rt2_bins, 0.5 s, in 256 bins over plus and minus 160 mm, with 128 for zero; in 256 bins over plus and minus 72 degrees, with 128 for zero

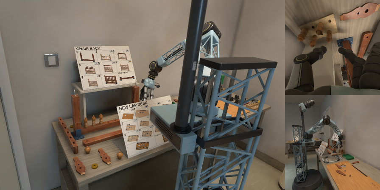R 696 43 888, -2 36 -93, -99 11 6, 37, tips 0 -31 176, 30 123 159, 0 29 178, -30 124 157. Base. Camera -628 640 1469, 85 -38 -35, -39 -92 6

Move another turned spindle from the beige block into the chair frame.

0 135 128 114 128 128 128 193 128 128 128 128 128 128 128 128 128 128 128 128 128 128 128
